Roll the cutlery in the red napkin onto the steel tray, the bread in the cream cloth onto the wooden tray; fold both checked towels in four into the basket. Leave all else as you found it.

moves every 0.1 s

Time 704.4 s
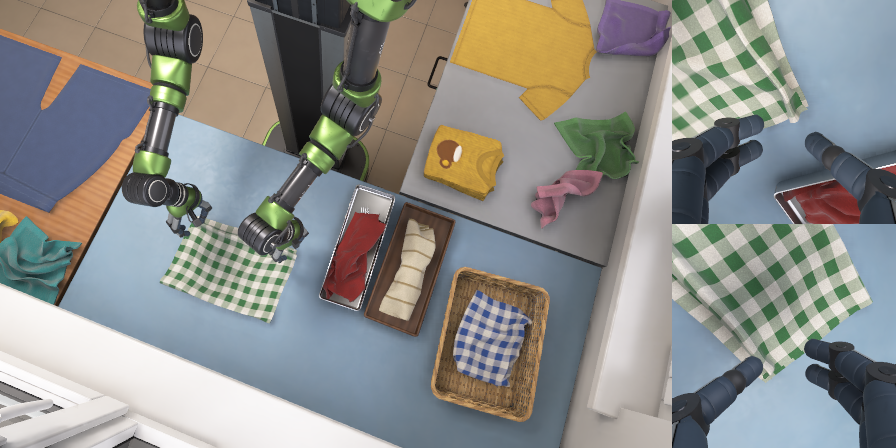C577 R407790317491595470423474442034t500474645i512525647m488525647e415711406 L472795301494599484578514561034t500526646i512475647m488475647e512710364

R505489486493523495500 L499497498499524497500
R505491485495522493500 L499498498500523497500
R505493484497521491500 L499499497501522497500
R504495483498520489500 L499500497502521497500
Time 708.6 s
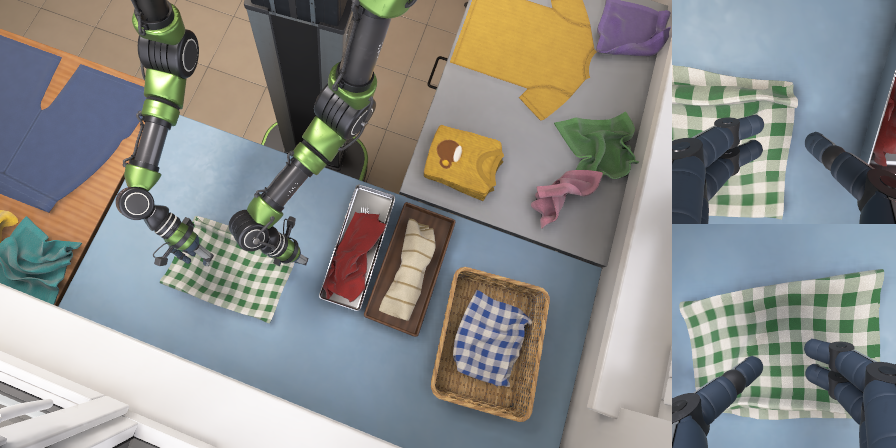C577 R414784293510594469408521534034t500474645i512525647m488525647e413710397 L471796296500600501594500465034t500526646i512475647m488475647e509709362

R481499512500504501500 L482499503500505500500 B501501517
R480499513500505501500 L481499503500505500500 B500500519
R479499514500506500500 L480500503500505500500 B500500520
R478500516500506500500 L478499504500505500500 B501500521
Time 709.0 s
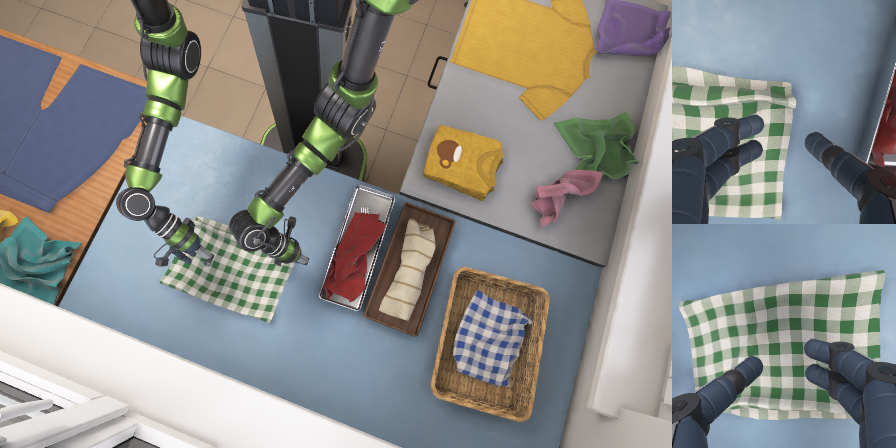C577 R414784293509595469408520534034t500474645i512525647m488525647e415711396 L472796296500600501594500465034t500526646i512475647m488475647e509708362

R477499515500506500500 L476499504500506501500 B501500522
R476500515500506500500 L476499503500506501500 B501500523
R476500516500506500500 L476500503500507500500 B501501523
R475499517500506500500 L476500503500506500500 B502501524
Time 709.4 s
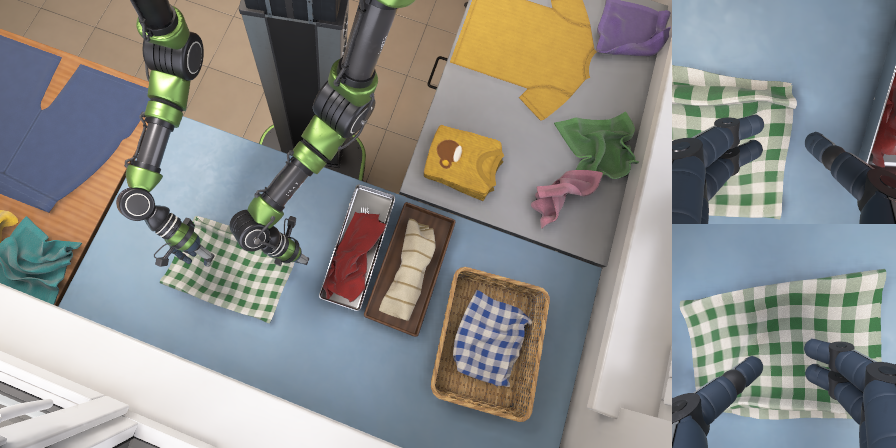C577 R414784293510594469408521534034t500474645i512525647m488525647e416711396 L472796296500600501594501465034t500526646i512475647m488475647e509707362

R475499517500507501500 L475499503500507500500 B501500524
R474500517500507501500 L475499504500507500500 B501500524
R473499517500507501500 L473499504499507500500 B501500525
R473499518500507500500 L473499505500507500500 B501500525
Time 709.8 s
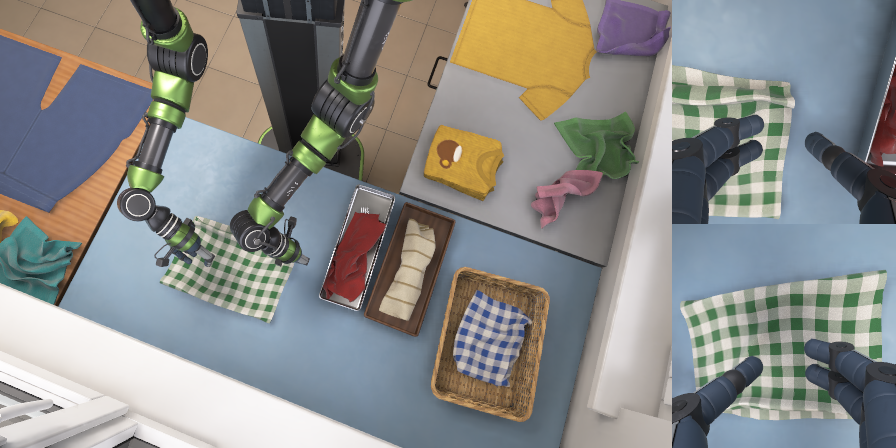C577 R414784292510594469408520533034t500474645i512525647m488525647e418711395 L472796296500600501594500465034t500526646i512475647m488475647e508706362

R473499518500507500500 L473500504500507501500 B501500525
R473499517500507500500 L473499503500507501500 B501501525
R474500517500507500500 L474500504500506500500 B501501525
R474500517500507500500 L474499503500506500500 B501500524
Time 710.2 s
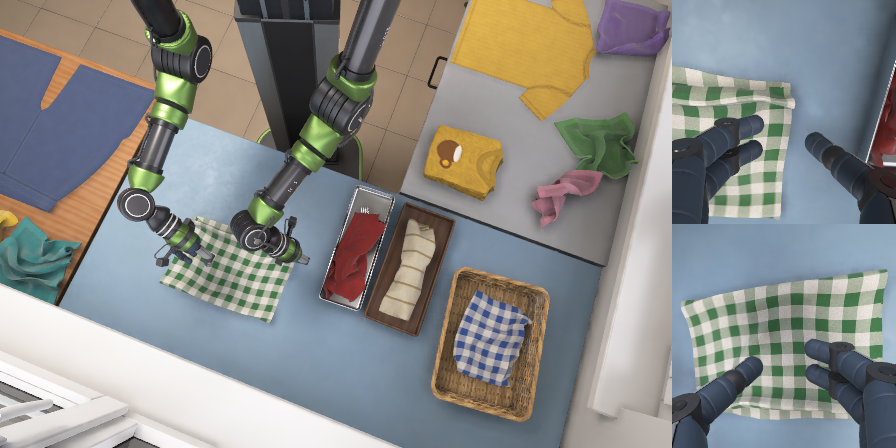C577 R414784292510594469408521533034t500474645i512525647m488525647e421711394 L472796296500600501594500465034t500526646i512475647m488475647e507704362

R474499517500506501500 L475499504500506500500 B501500524
R474499517500506501500 L474499504500507501500 B501500524
R475500517500506501500 L475499504500507501500 B501500523
R476499516500506500500 L476499504500506500500 B501500523
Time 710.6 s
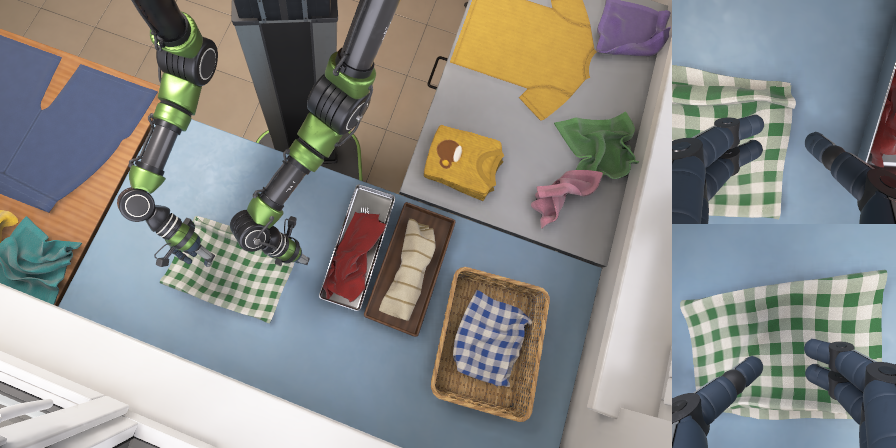C577 R414784292510594469408521533034t500474645i512525647m488525647e424711393 L472796296500600501594500466034t500526646i512475647m488475647e506702361

R476499516500506500500 L477499503500506500500 B501500522
R478499515500506500500 L478500503500506500500 B501500521
R478500515500506500500 L478499503500506500500 B501500520
R479499514500506501500 L480499503500505500500 B501501519
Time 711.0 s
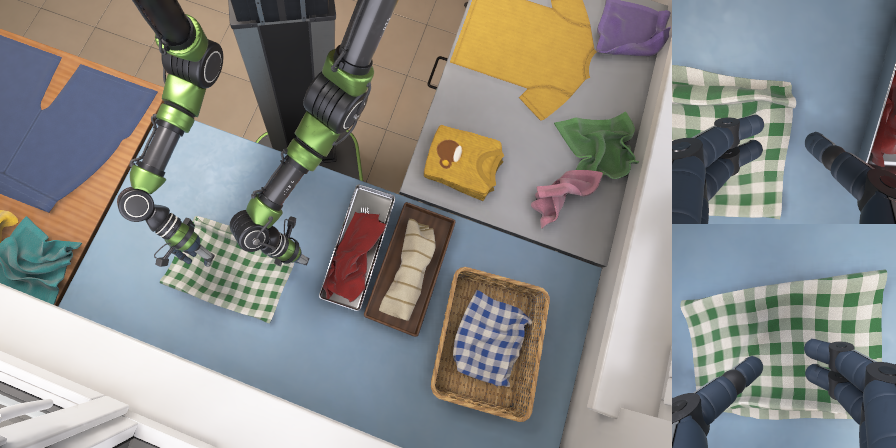C577 R414784292510594469408521533034t500474645i512525647m488525647e427710391 L472796296500600501594500465034t500526646i512475647m488475647e504700361

R480499513500505501500 L481499503500505500500 B501501518
R482499513500505501500 L482499503500505501500 B501500517
R484500512500504500500 L484499503500504501500 B501500516
R484500511500504500500 L484499503500504500500 B501500514
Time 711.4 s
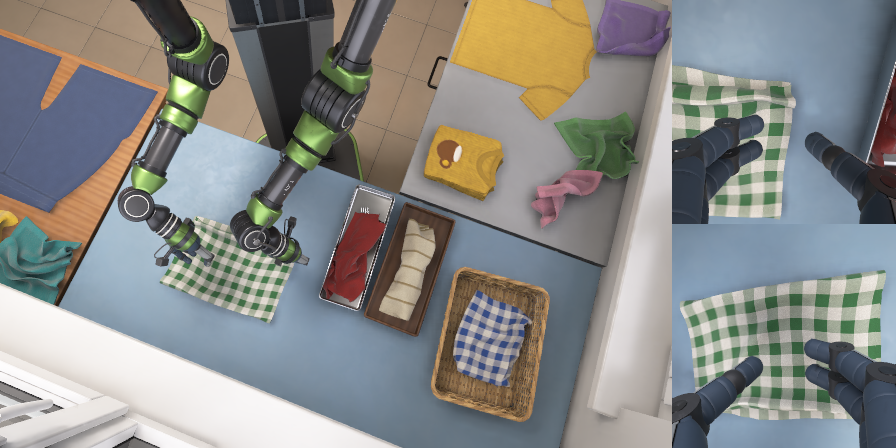C577 R414784293509594468408520533034t500474645i512525647m488525647e430710390 L472796296500600501594500465034t500526646i512475647m488475647e503698360

R486499509500504500500 L486499502500503500500 B501500512
R487499509 L488500503500503500500 B500500511
R489499508500503500500 L489499502500503500500 B500500510
R491499507 L490499503500503500500 B500500509
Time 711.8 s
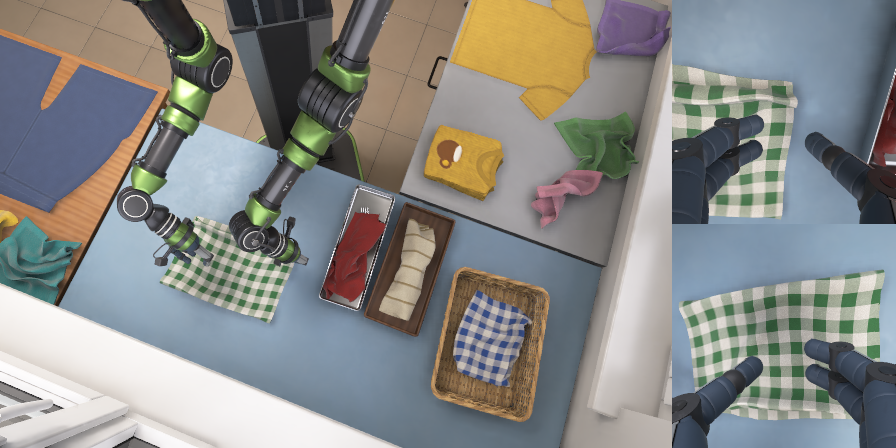C577 R414784293510594469408521534034t500474645i512525647m488525647e432710389 L471796296500600501594500465034t500526646i512475647m488475647e501696360

R492499506500502500500 L492499502 B501500507
R494499505500502500500 L494500502500502500500 B500500506
R496499504 L496499501 B500500504
R497499503 L497499501
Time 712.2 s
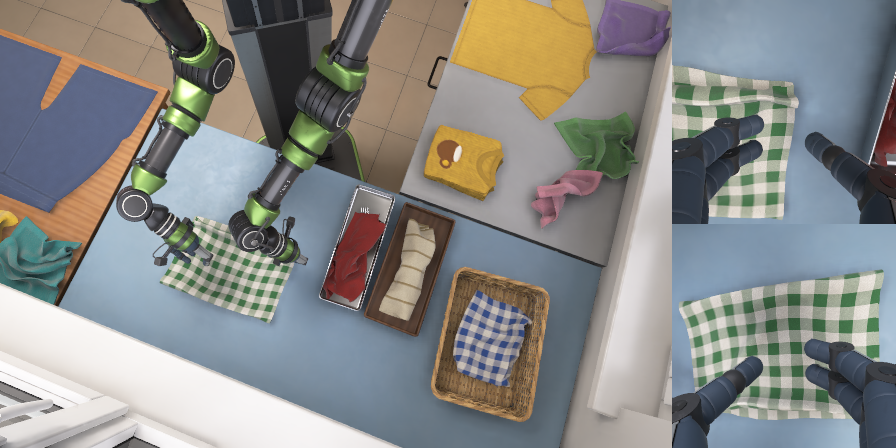C577 R413784293510594469408521534034t500474645i512525647m488525647e433710388 L471796296500600501594500465034t500526646i512475647m488475647e500695359

hold
hold
hold
hold
L501499501
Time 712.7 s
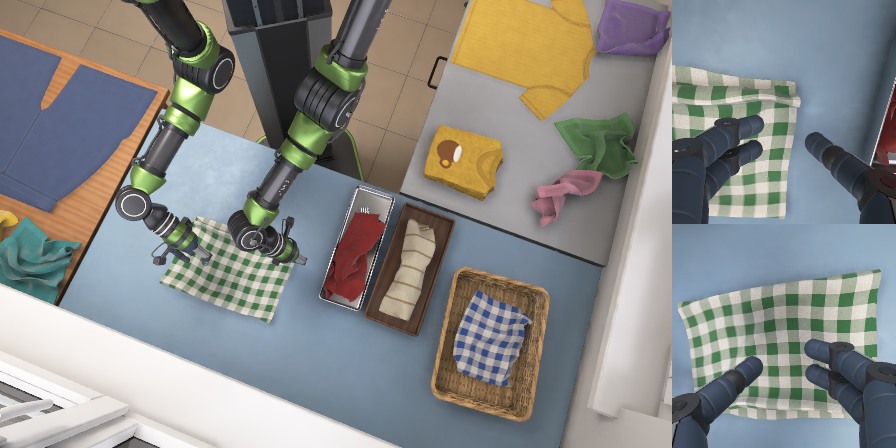C577 R413784293510594469408521534034t500474645i512525647m488525647e433710388 L470796296500600501593500464034t500526646i512475647m488475647e500694359

Le502504502
R501498501 Le504509504
Re501509502 Le506516507
Re502513503 L500498501e507521509
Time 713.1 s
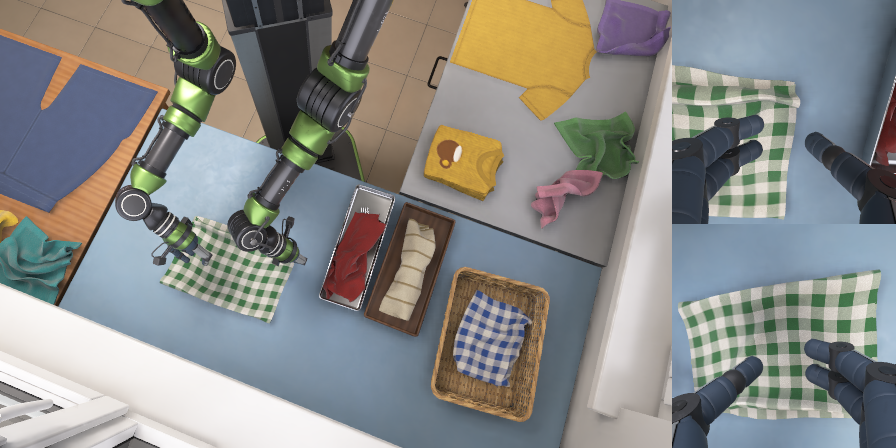C577 R413784293510594469408521534034t500474645i512525647m488525647e433711389 L471796296500600501593500464034t500526646i512475647m488475647e501697360

Re502517503 Le509526511
Re502521504 Le509530511
Re502524504 Le509533511
Re502526504 Le509535511
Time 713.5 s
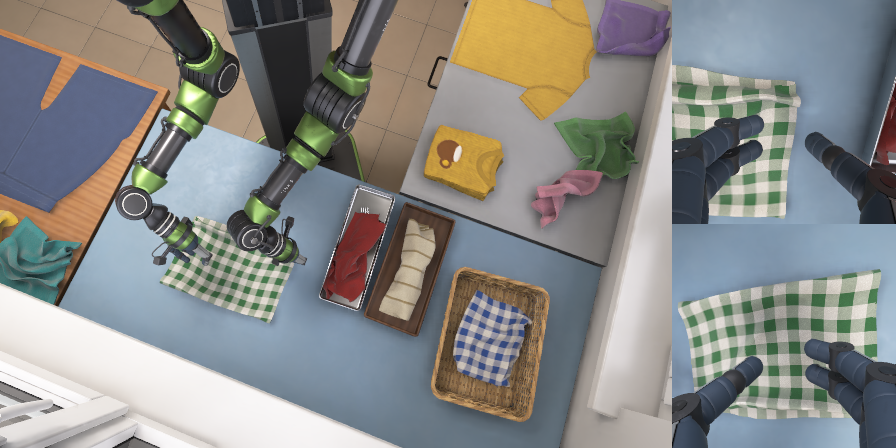C577 R413784293510594469408521534034t500474645i512525647m488525647e434717390 L470796296500600501593500465034t500526646i512475647m488475647e504706364

Re502527503 Le508535510
Re502528503 Le507535509
Re501528502 Le506534508
Re501528502 L501499501e505533506
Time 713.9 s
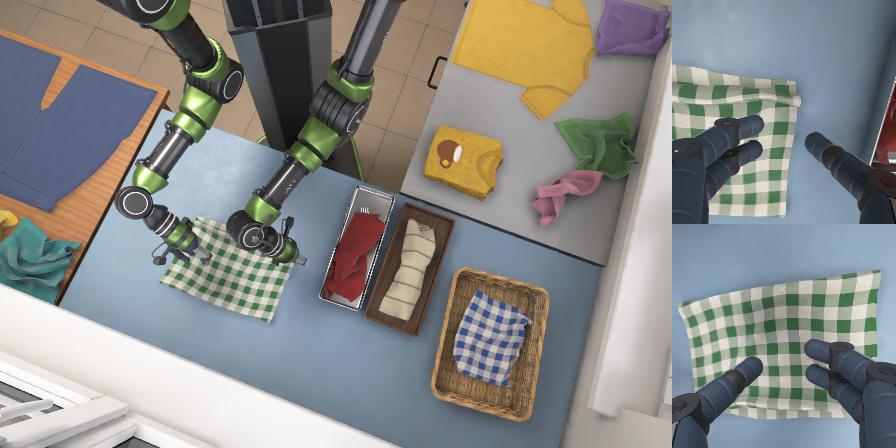C577 R413783293510594468408521534034t500474645i512525647m488525647e435726391 L470796296500600501593500464034t500526646i512475647m488475647e506717367

Re501527501 Le505531505
Re500525500 Le503528504
Re500523500 Le502525503
R500500501e500519499 L501500501e502521502
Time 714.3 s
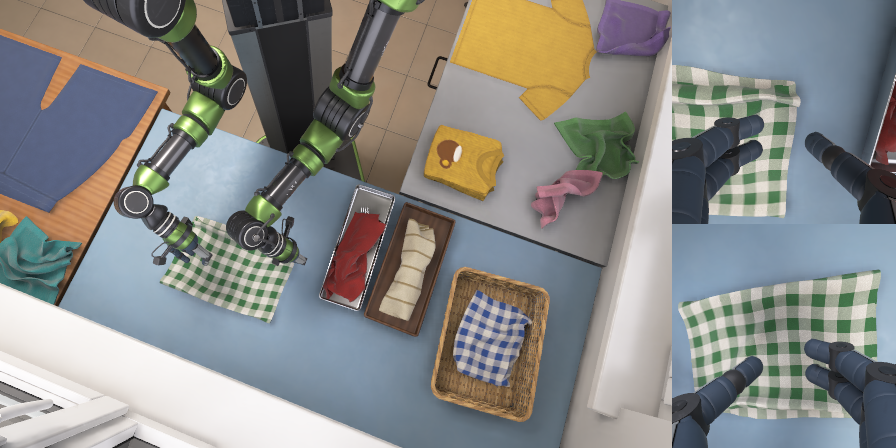C577 R413783293510594469408521534034t500474645i512525647m488525647e435734391 L470796296500600501593500464034t500526646i512475647m488475647e508726368

Re500516499 Le501516501
R500500501
hold
hold
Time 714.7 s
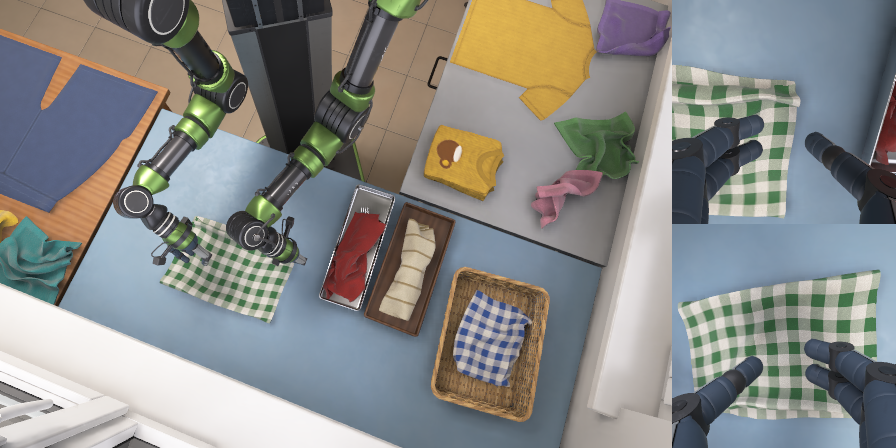C577 R413784293510594469408521534034t500474645i512525647m488525647e435738391 L470796296500600501593500464034t500526646i512475647m488475647e508730369

hold
L500505501
L500510501500500501500i500499500m500499500
L500517501
L499522501500500502500t500501500
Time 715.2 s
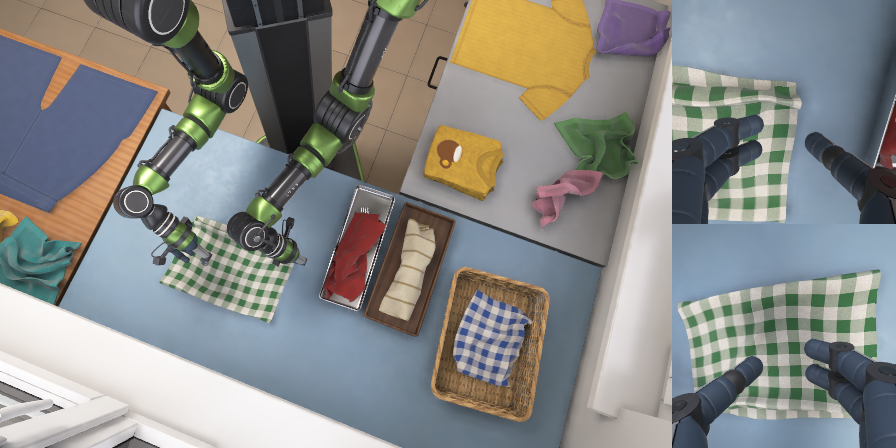C577 R413784293510594469408521534034t500474645i512525647m488525647e435738391 L470799296500600501593501464034t500526646i512475647m488475647e508730368

L499526502500500503500
L499527501
L499525501500500502500
L500522501500500502500
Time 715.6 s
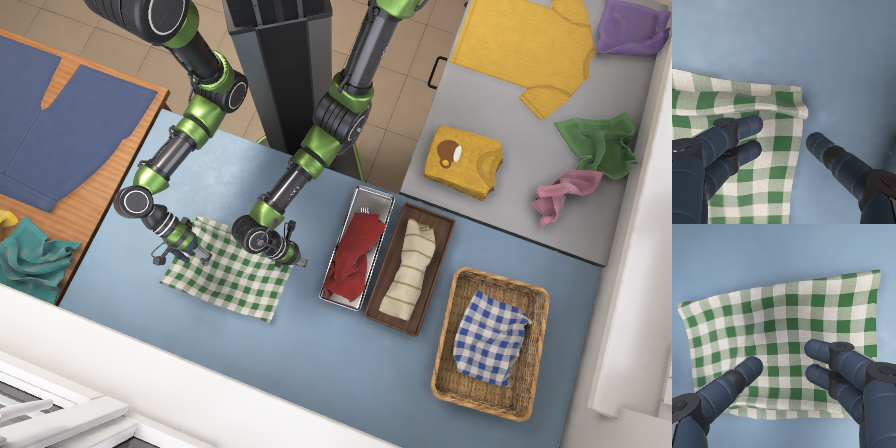C577 R413784293510594469408521534034t500474645i512525647m488525647e435738391 L470807296497600501593503464035t500527646i512474647m488474647e507729367

L500518501
L500515501
L501511501
L501508501
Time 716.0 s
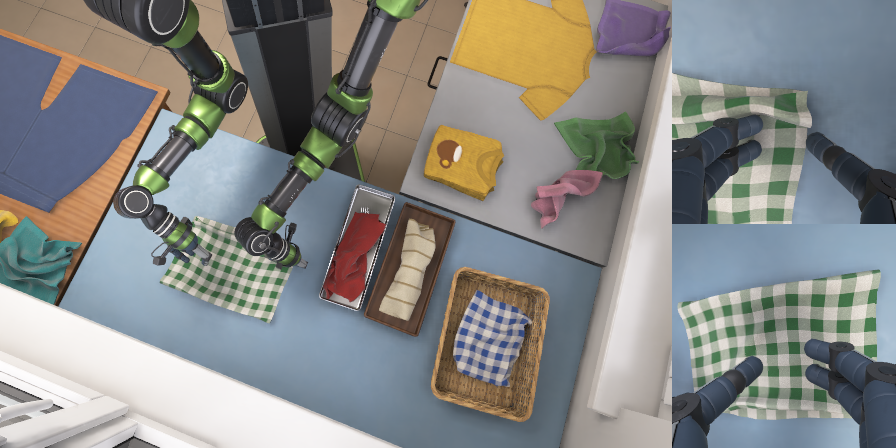C577 R413784293510594469408521534034t500474645i512525647m488525647e435738391 L470812296496600502593504464035t500527646i512474647m488474647e506728366

L501505501
hold
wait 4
L500501501
L500502501
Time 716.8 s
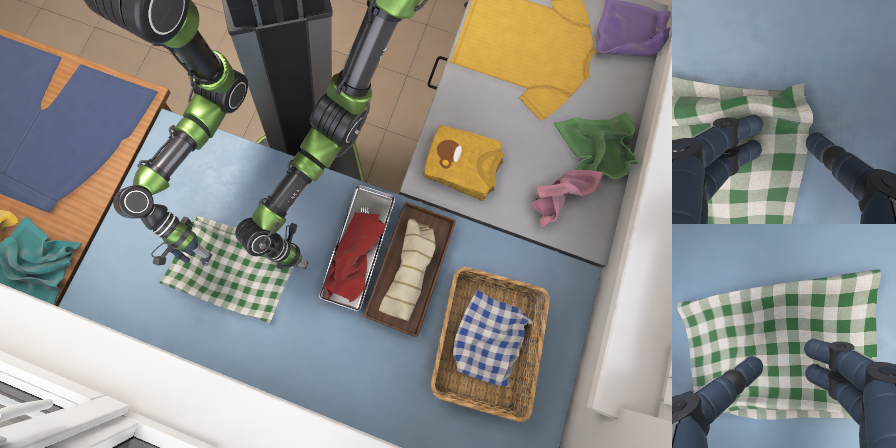C577 R413784293510594469408521534034t500474645i512525647m488525647e435738391 L470814296496600501593504465035t500527646i512474647m488474647e506728365

Lt500500499
hold
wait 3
Lt500498500i500503499m500503499
L500502501t500491498i500508498m500508498
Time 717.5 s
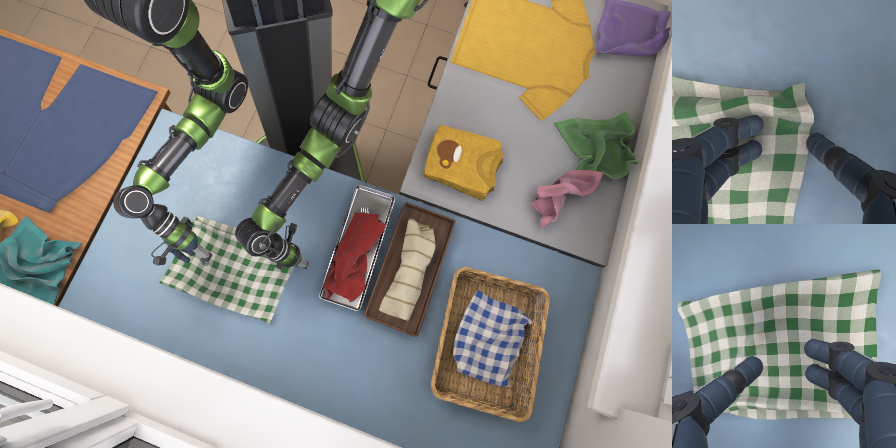C577 R413784293510594469408521534034t500474645i512525647m488525647e435738391 L470814296496600501593504464035t500527645i512475647m488475647e506728365

Lt500484495i500514496m500513496
Lt500483494i500514496m500513496
Lt500491497i500509498m500508498
L501501501t500499502i500503501m500503501
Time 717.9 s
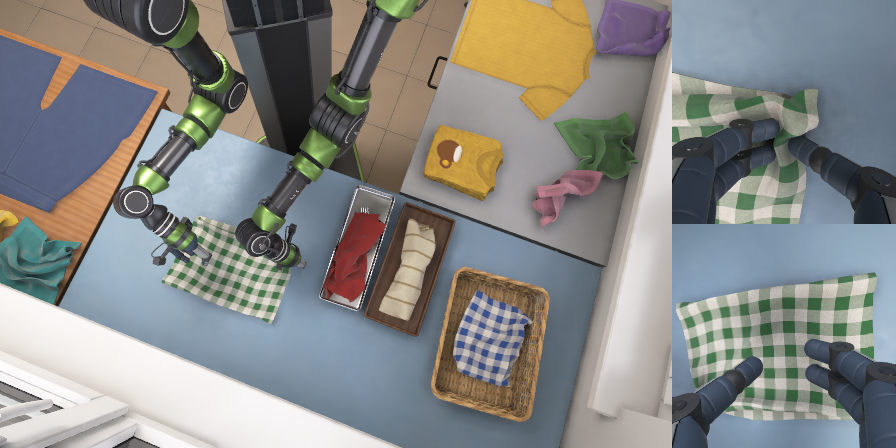C577 R413784293510594469408521534034t500474645i512525647m488525647e435738391 L469814296496600502593504464007t500512640i512488643m488487643e506728365

Lt500504503i500499502m500499502
L501502502t500504503i500498502
Lm500499502
Lt500503502i500497502m500498502
hold
Lt500503502
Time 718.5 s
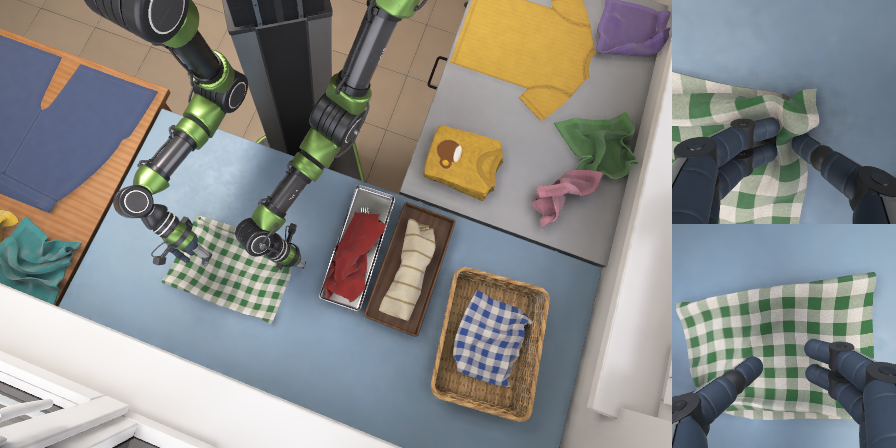C577 R413784293510594469408521534034t500474645i512525647m488525647e435738391 L469814296496600501593504464010t500515643i512488645m488488645e506728365

Li500497501m500497501
L501502502t500506502i500494502m500494502
R501499501 Lt500508502i500490502m500491502
Lt500509502i500490502m500490502
L501502502t500509502i500490502m500490502
Lt500509502i500491501m500491501
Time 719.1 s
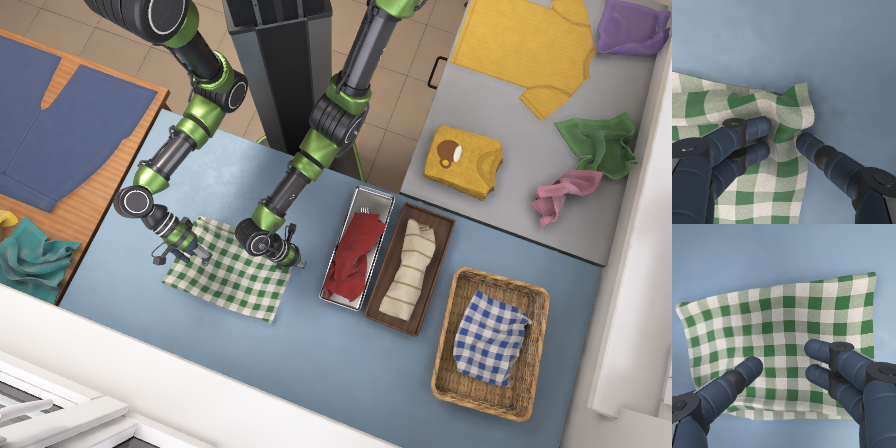C577 R413784293510594469408521534034t500474645i512525647m488525647e435738391 L469814296496600501593504464021t500519644i512481646m488481646e506728365

Lt500509502i500492501
Lt500509502m500494501
Lt500504501i500498500m500499500
L501502502t500495499i500506499m500506499
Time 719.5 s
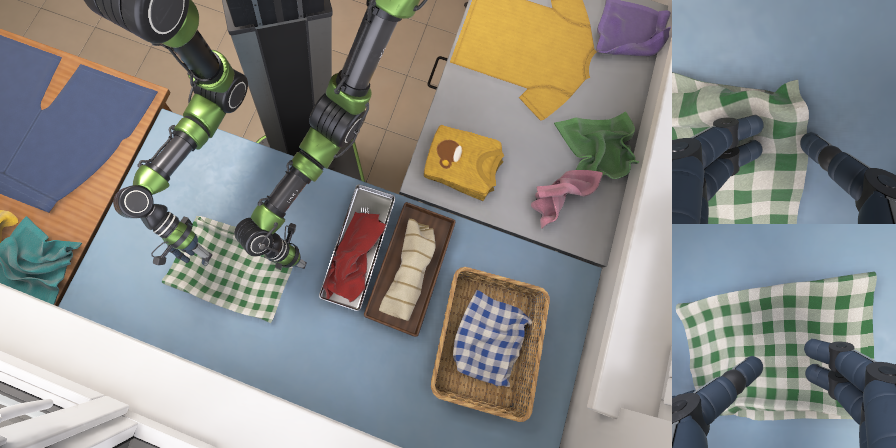C577 R413784293510594469408521534034t500474645i512525647m488525647e435738391 L469814296496600501593504464030t500522645i512475646m488475647e506728365

Lt500487496i500512497m500512497
Lt500480492i500518495m500517495
Lt500483493m500515495
L500501502t500491497i500509498m500509498
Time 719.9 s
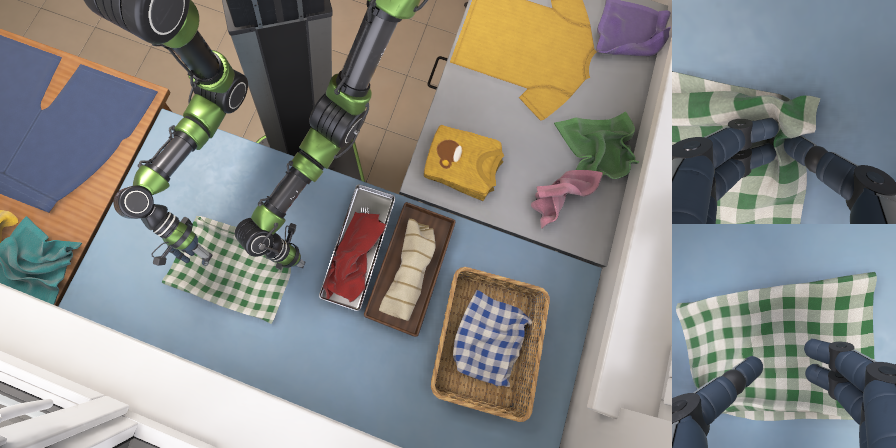C577 R413784293510594469408521534034t500474645i512525647m488525647e435738391 L469814296496600502593504464005t500509640i512487643m488487643e506728365

L500501502t500499502i500502501m500502501
Lt500503503i500499502m500499502
L501502501t500504503i500498502m500498502
Lt500504503i500497502
Lt500504503m500497502
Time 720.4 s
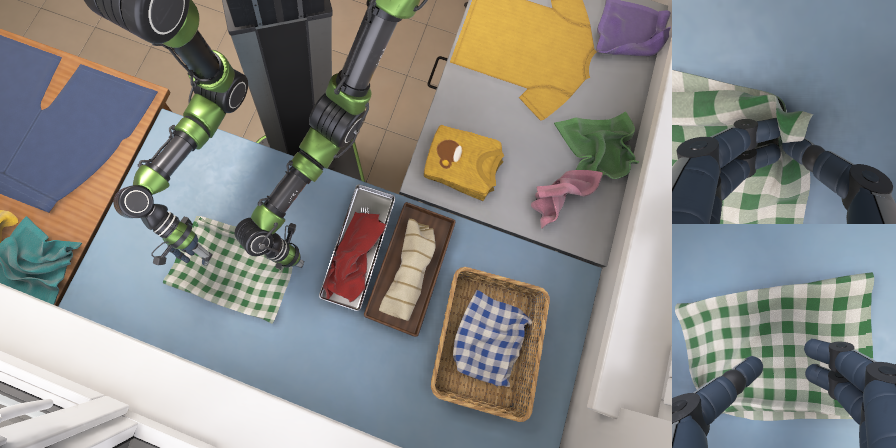C577 R413784293510594469408521534034t500474645i512525647m488525647e435738391 L469814296496600501593504464000t500508642i512490644m488490644e505728365

Lt500505503i500496502
L500502501i500496502m500496502
Lt500508503i500494502m500495502
L500502502t500511503i500493502m500493502
Lt500511503i500493502m500492502
